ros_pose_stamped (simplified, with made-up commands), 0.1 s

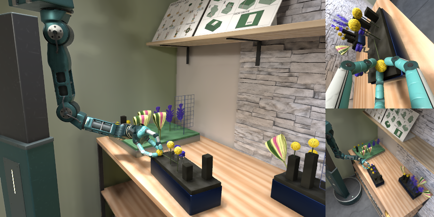R 206 -431 109, -12 -90 -42, 6 42 -91, 23, tips 0 -17 150, 18 10 151, -18 11 151. Base. Camera -569 -897 489, 85 49 -21, 50 -87 1
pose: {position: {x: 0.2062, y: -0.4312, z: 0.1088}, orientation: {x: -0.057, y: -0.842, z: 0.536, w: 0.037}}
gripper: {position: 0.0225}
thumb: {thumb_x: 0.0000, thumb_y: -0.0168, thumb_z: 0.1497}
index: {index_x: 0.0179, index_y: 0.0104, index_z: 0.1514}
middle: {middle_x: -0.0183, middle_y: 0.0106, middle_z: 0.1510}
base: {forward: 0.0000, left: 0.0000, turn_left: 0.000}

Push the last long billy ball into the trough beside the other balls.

pose: {position: {x: 0.2054, y: -0.4311, z: 0.1087}, orientation: {x: -0.058, y: -0.842, z: 0.536, w: 0.037}}
gripper: {position: 0.0065}
thumb: {thumb_x: 0.0000, thumb_y: -0.0119, thumb_z: 0.1471}
index: {index_x: 0.0047, index_y: 0.0029, index_z: 0.1451}
middle: {middle_x: -0.0055, middle_y: 0.0029, middle_z: 0.1449}
base: {forward: -0.0001, left: 0.0000, turn_left: 0.000}
